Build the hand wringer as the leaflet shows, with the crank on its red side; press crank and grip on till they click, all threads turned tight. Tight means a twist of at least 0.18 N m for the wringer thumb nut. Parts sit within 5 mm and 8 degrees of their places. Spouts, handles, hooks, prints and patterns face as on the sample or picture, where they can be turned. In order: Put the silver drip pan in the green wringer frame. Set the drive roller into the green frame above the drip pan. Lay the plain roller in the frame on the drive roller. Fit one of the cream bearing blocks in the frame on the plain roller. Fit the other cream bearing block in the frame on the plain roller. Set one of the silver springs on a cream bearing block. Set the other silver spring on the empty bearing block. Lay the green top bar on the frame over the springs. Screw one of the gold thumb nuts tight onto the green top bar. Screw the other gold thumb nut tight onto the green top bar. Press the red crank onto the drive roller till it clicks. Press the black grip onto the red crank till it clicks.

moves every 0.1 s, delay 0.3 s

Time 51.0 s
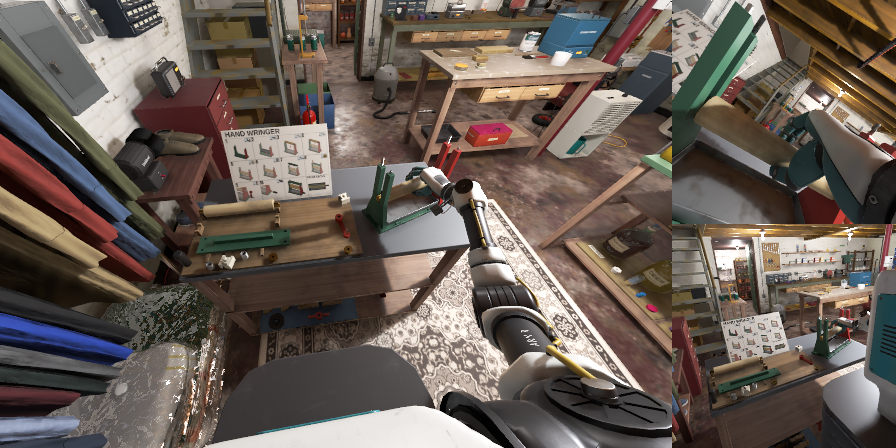C550 R571632406469577556465436568037t515520624i524572625m506572625r490543556l478542551e582608285 E492548

Rt500497500i500504500m500504500
Rt500491499i500511500m500511500r500499502l500499501
Rt500490499i500510500m500510500r500497503l501498505
Rt500495500i500506500m500505500r500498506l500499504
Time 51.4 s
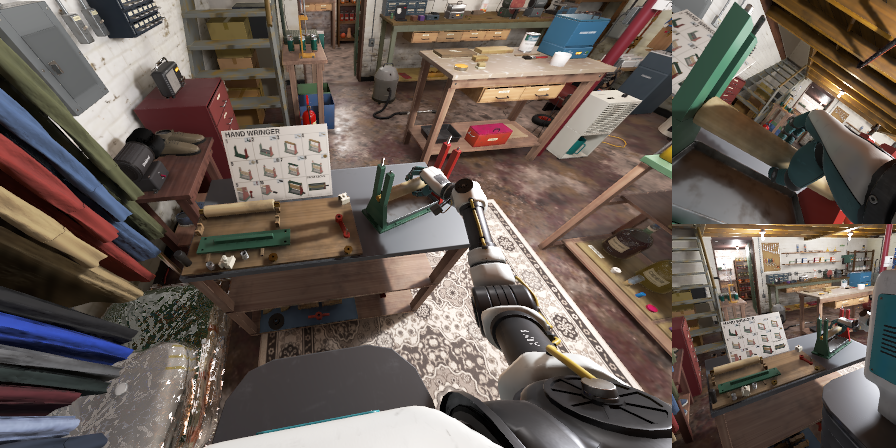C550 R571632407469577556465436568042t515516625i524574626m506574625r490543556l478542551e582608285 E492548

Rt500501501i500501500r500499504l501498504
R501496496l501499504
R503489491t500502500r500500502l501499504
R506481488499501499500r500500502
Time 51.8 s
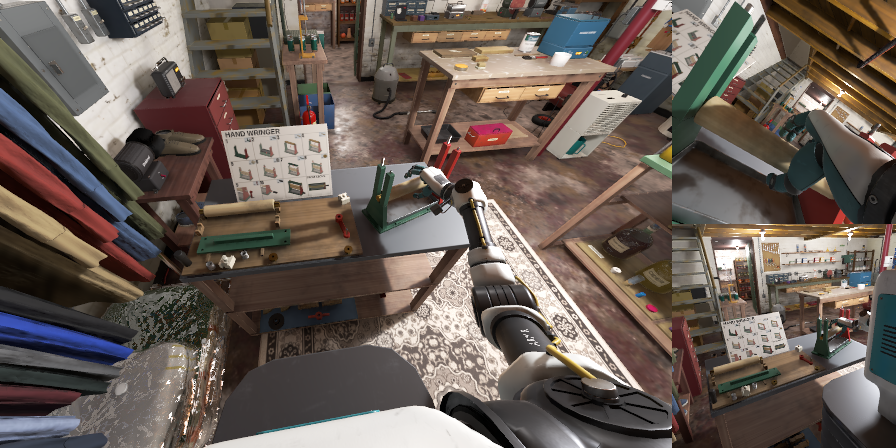C550 R571632407469577556465436568060t515508624i524583626m507583625r490540560l478540555e582608285 E492548

R508475489497504499500r500500502
R508472496494509498500r500500502l500500501
R506473506492513496500r500500502
R504474514490516495500r500500502
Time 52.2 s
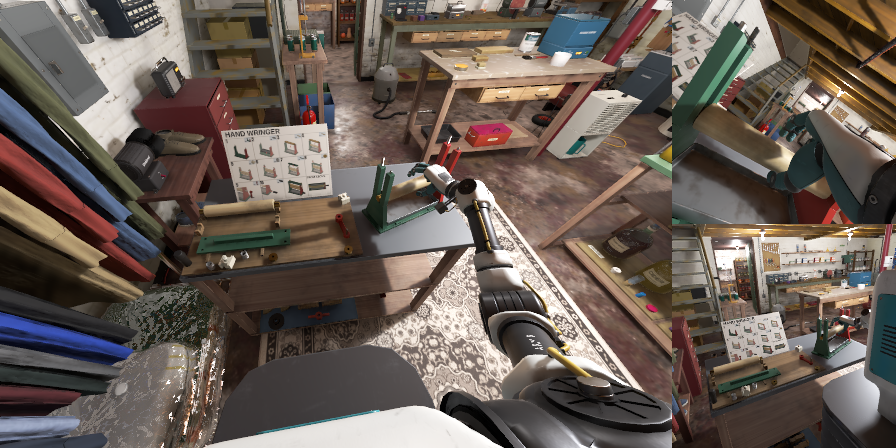C550 R573627404470577556465437569057t515511624i524583626m507583625r490540563l479539559e585608282 E492548

R505474517489518495500
R506475517489518495500
R506475516490518495500
R505477515490516495500
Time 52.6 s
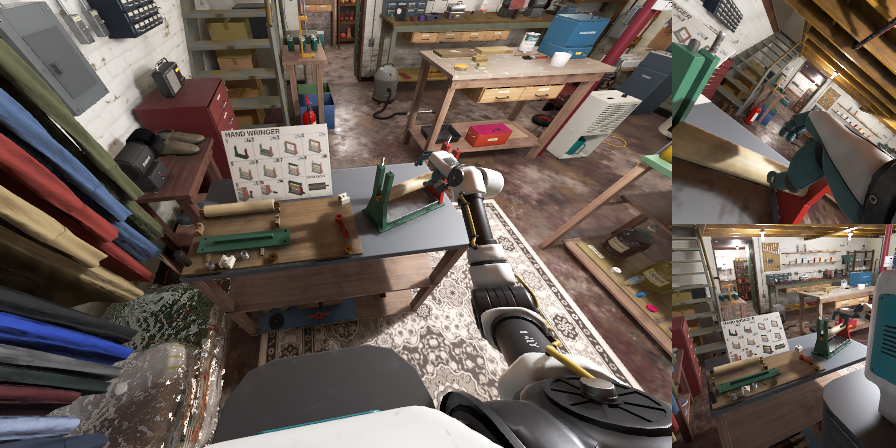C550 R576617407484585551476447581057t515511624i524583626m507583625r490540566l479539560e582609285 E492548

R503481512492514496500
R502487508495509497500
hold
R500498499499501499500
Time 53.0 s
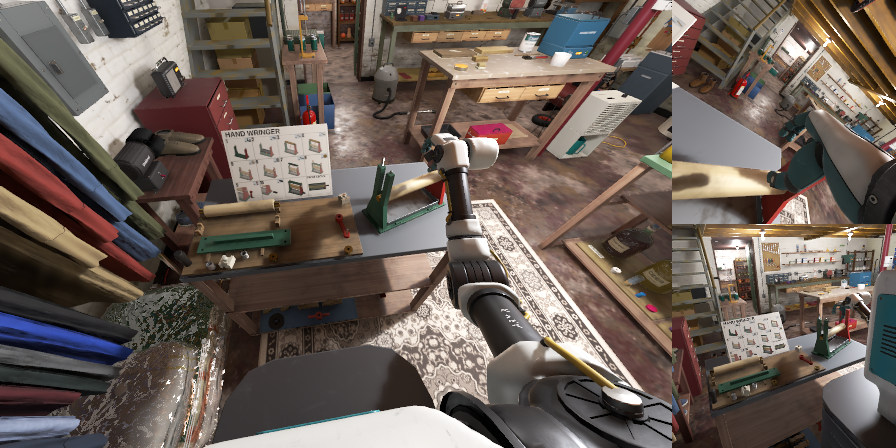C550 R579608413499592540493460591057t515511624i524583626m507583625r490540566l479539560e571603296 E492548

hold
hold
hold
B500501506
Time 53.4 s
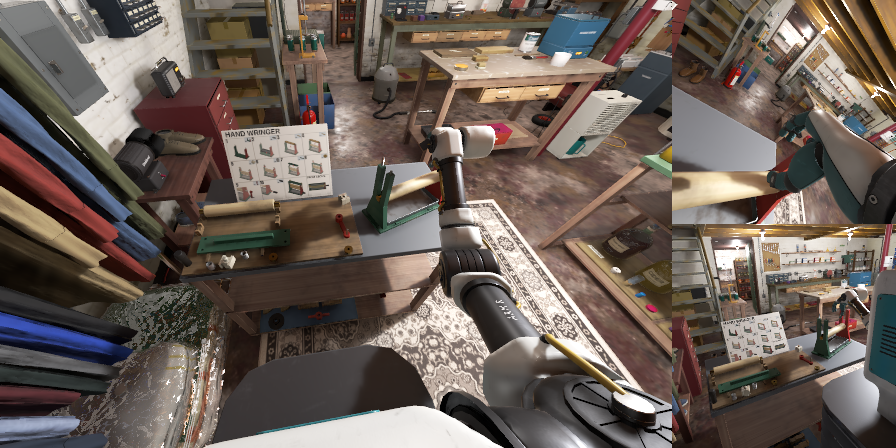C550 R580605414504593537497464593057t515511624i524583626m507583625r490540566l479539560e567600301 E492548

B501503517
B501504530
B502506542
B502508552
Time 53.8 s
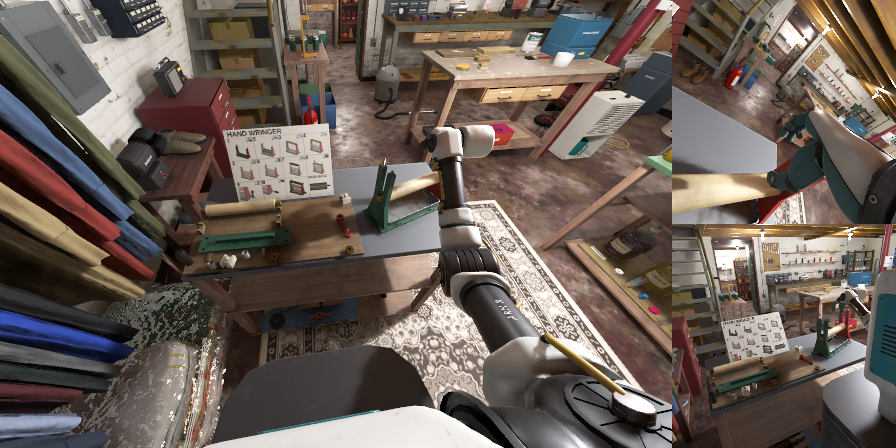C550 R580605414504593537497463593057t515511624i524583626m507583625r490540566l479539560e567600301 E492548

B503509560
B503510566
B503511573
B502511575
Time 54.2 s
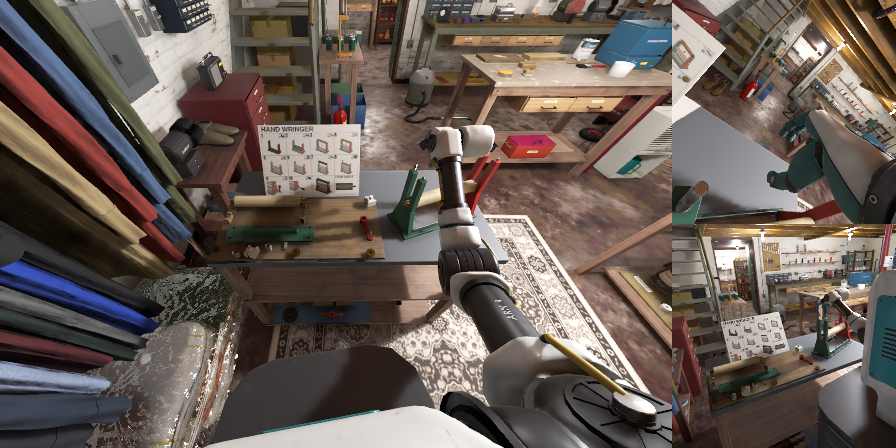C550 R579606414504593537497464593057t515511624i524583626m507583625r490540566l479539560e568600299 E492548

B502511575
B502511574
B502510571
B503510565
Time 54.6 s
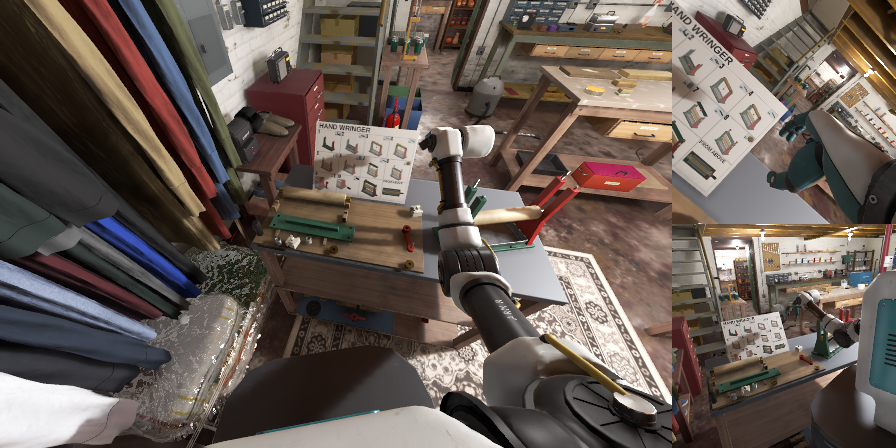C550 R579605414504593537497463593057t515511624i524583626m507583625r490540566l479539560e568600299 E492548

B503509557
B502507548
B501505537
B501503526
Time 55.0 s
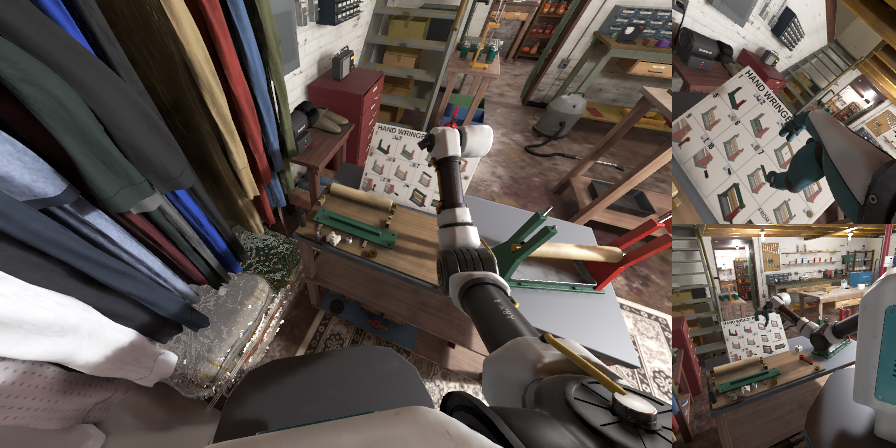C550 R580605414504593536497464593057t515511624i524583626m507583625r490540566l479539560e569600299 E492548

B501502514
hold
hold
hold
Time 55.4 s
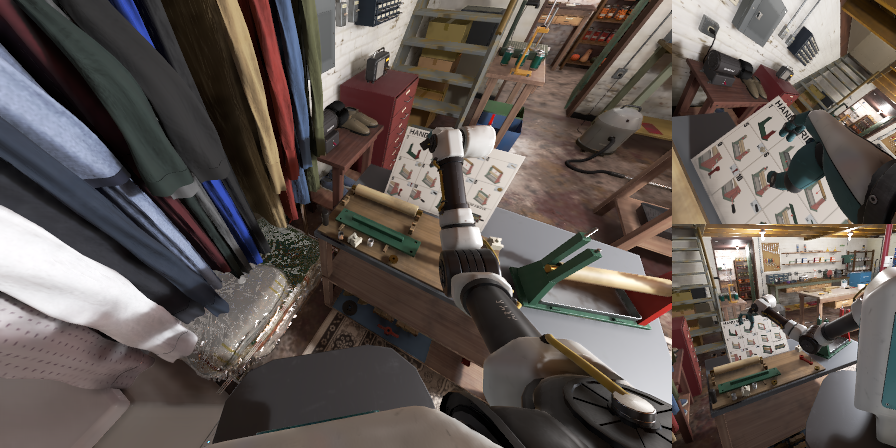C550 R580605414504593537497463593057t515511624i524583626m507583625r490540566l479539560e567600301 E492548

hold
hold
hold
R494506498499503500500
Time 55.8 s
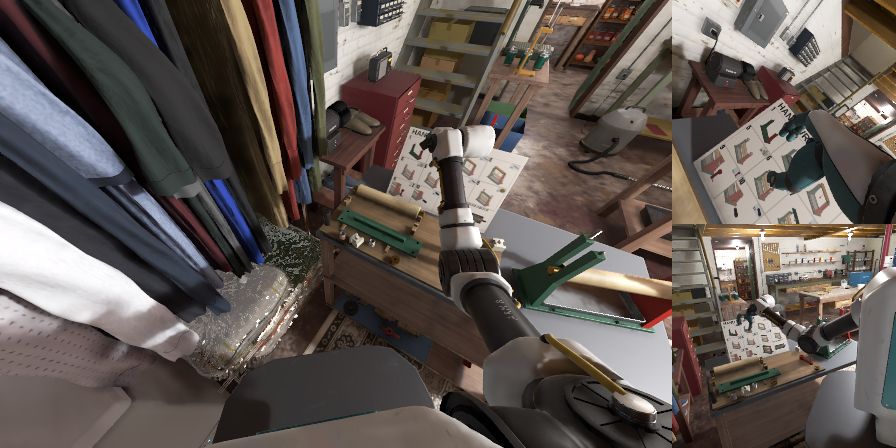C550 R580605414504593537497463593057t515511624i524583626m507583625r490540566l479539560e567600301 E492548

R488513497499506501500
R479525495497510502500
R473532493497514502500
R468539492496516502500
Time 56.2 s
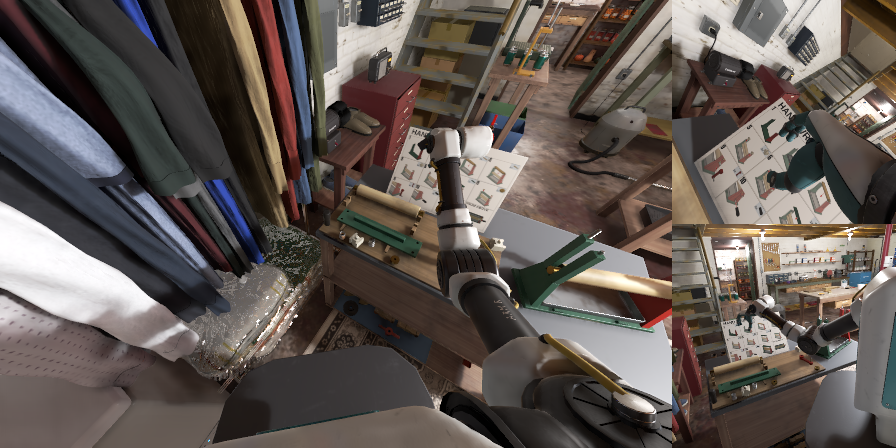C550 R579607414504593536500464593057t515511624i524583626m507583625r490540566l479539560e566600301 E492548

R466540492495517502500
R465542492495518502500
R466541493495518502500
R468540493496517502500
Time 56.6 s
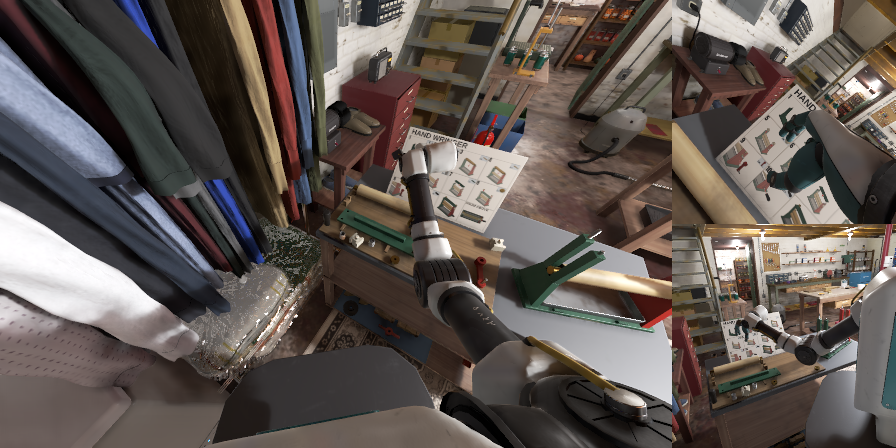C550 R568620411507595530518469593057t515511624i524583626m507583625r490540566l479539560e555606298 E492548

R471535494496516502500
R477527495497512502500
R485517496498508501500
R493509497
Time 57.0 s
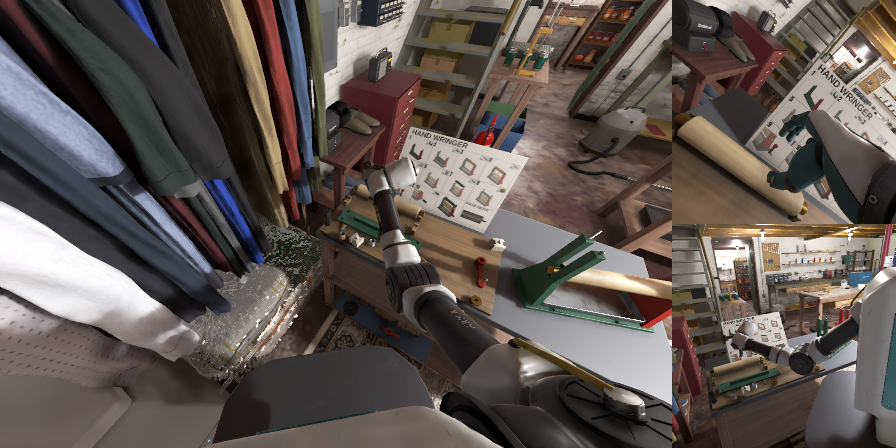C550 R556636408511597522541476588057t515511624i524583626m507583625r490540566l479539560e541608297 E492548

R497504498
hold
hold
hold
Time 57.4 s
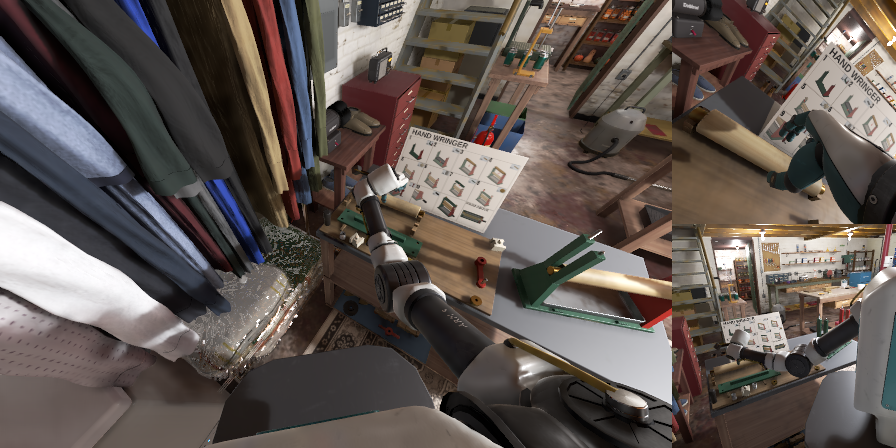C550 R551643407511598518550479584057t515511624i524583626m507583625r490540566l479539560e535607297 E492548

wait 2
R501507501
R502515503500501501500
R503522504
R502523504
R502519503
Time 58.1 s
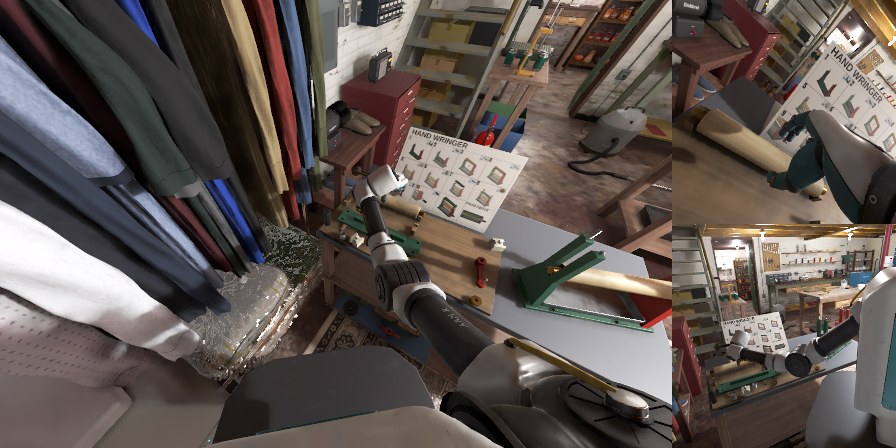C550 R551644407511598518550479584057t515511624i524583626m507583625r490540566l479539560e535607297 E492548

R501513501
R500506500
hold
hold
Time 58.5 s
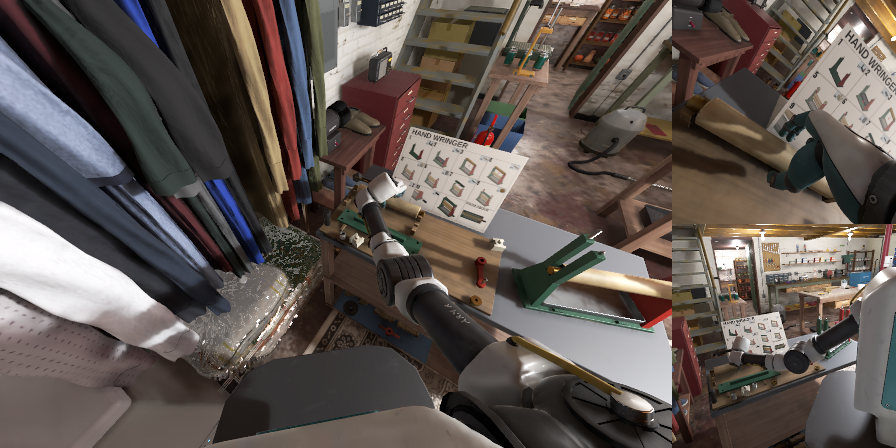C550 R552652409510598517550480584057t515511624i524583626m507583625r490540566l479539560e536605299 E492548

Rt500505500i500495500m500495500
hold
Rt500505500i500495500m500495500
Rt500504500i500495500m500495500
Rt500504500i500494500m500495500
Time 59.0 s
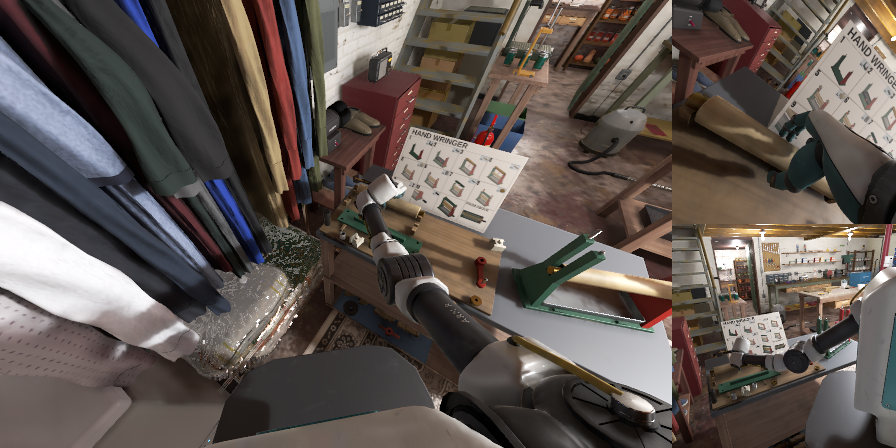C550 R552653409510598518550480584057t515511624i524583626m507582625r490540566l479539560e537605300 E492548

Rt500504500i500494500m500495500
Rt500504500i500499500m500500499
Rt500508499i499495499m500495499
Rt502526494i498486497m499487496r500500498l500501498
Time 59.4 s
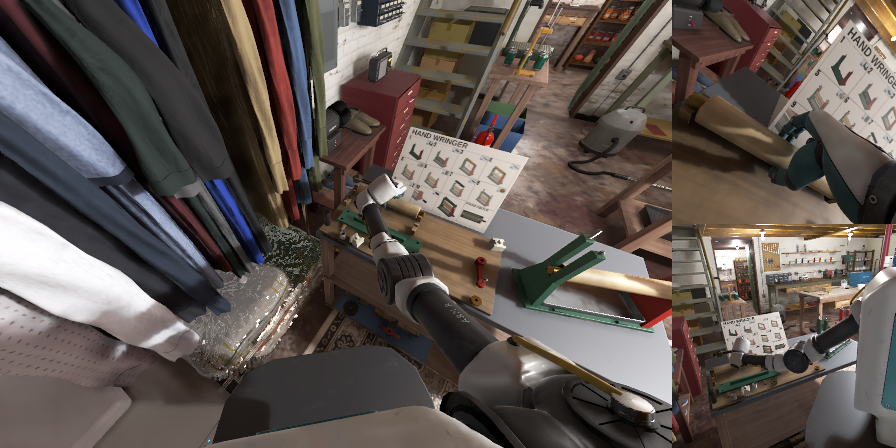C550 R552653409510598518550480584043t515517624i524575626m506575626r490540566l479539560e537605300 E492548

Rt504540485i498477493m499479492r500500497l501500497
R499499499t505543482i498476492m499477491l501500497
R499495499t505544482i497474492m499476491r500500497l501500497
R499490499r500500497
R499479499t505544481r500500497l500500498
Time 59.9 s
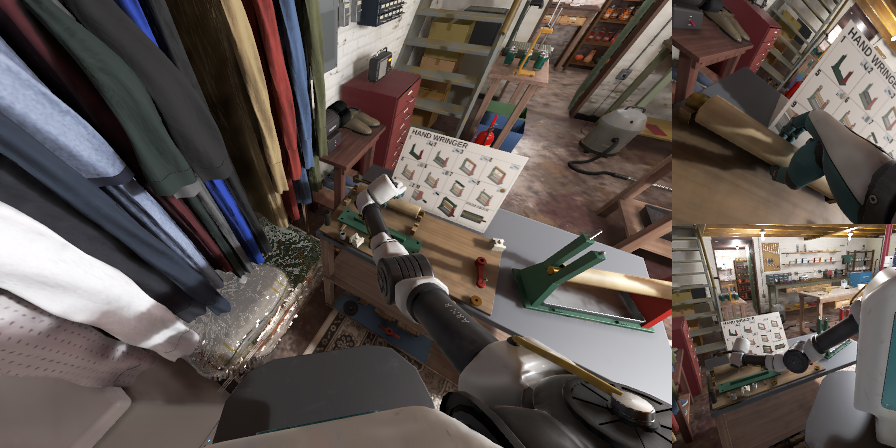C550 R552654409510598517550480584038t515520624i524573625m506574625r490540564l479539557e536605300 E492548

R499469500t505546481i498476493r500500497l500500498
R499466499
R499472499t504546480m500478491r500501498l500501498
R499483499
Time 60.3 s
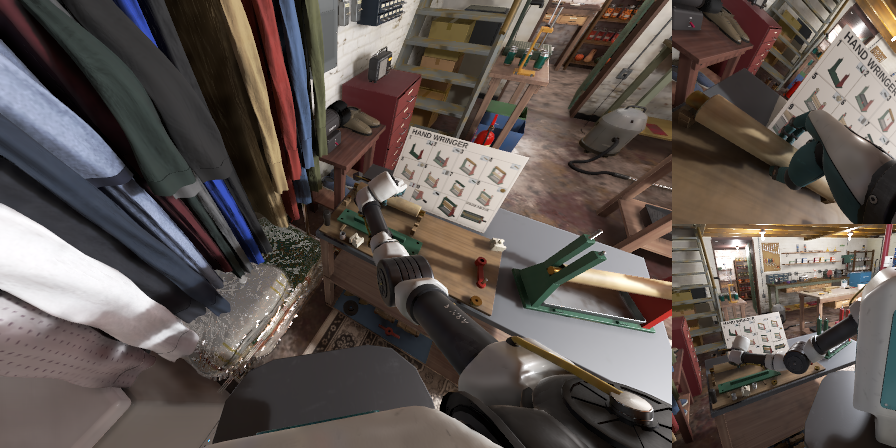C550 R552651408510598517550480584038t515519625i523572625m506572625r491540561l479539555e536605299 E492548

hold
Rr499501498l500501499
hold
hold
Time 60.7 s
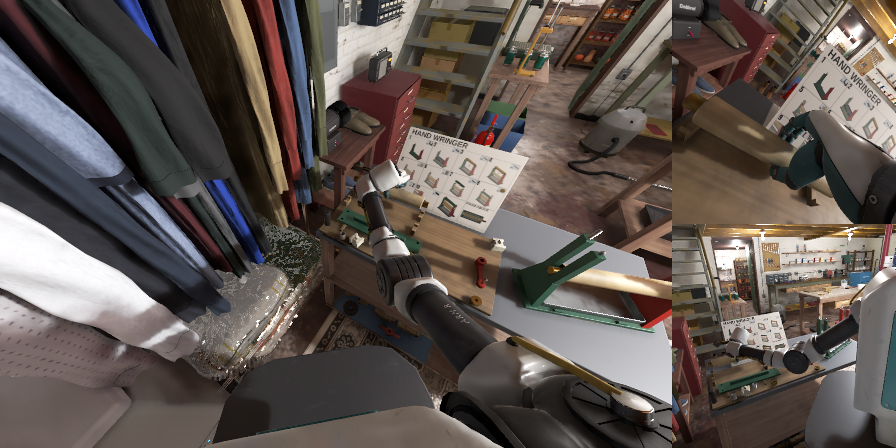C550 R552641409510598517550480584038t515519625i525572626m507572625r491541558l479540552e536605299 E492548

R506494498500499500500t506546480r500502499l500501499
R514490496498499500500
R526485495496499500500
R535481494495499500500
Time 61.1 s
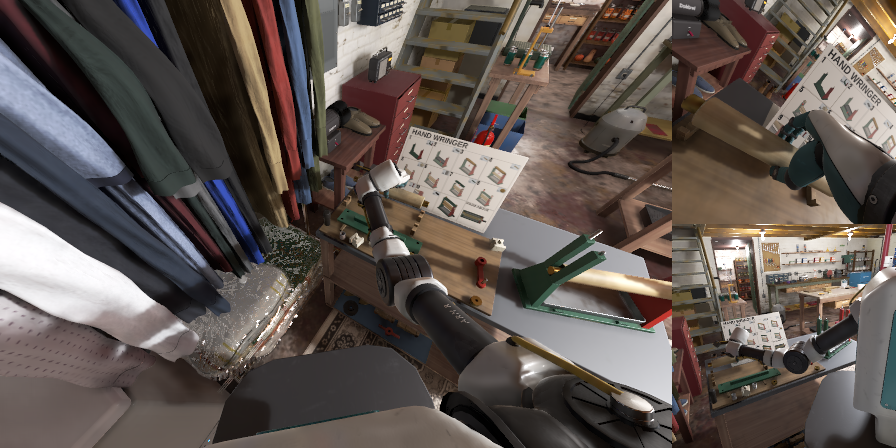C550 R552641409510598517550480584038t515519625i525572626m507572625r490541556l478541551e536605299 E492548

R543478493494499500500
R545476492493499500500
R542477492493499500500
R537479493494499500500
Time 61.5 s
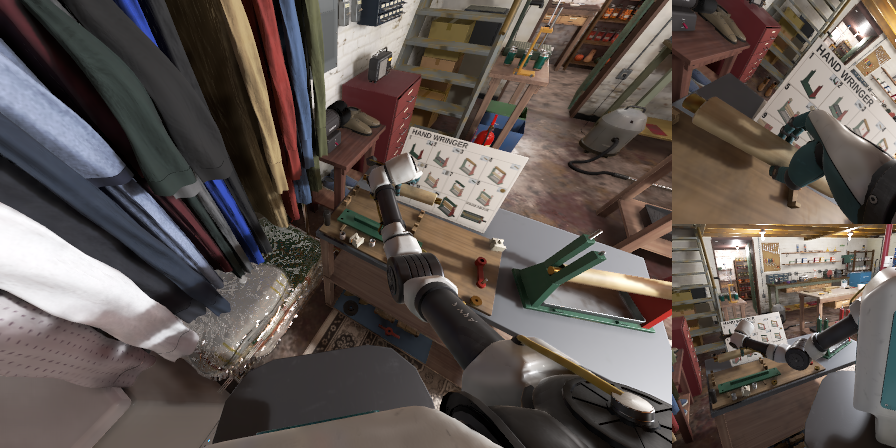C550 R561637407510599513549484585038t515519625i525572626m507572625r490543556l478542551e542604300 E492548

R528484494495499501500
R519487496
R509493497498500500500
hold
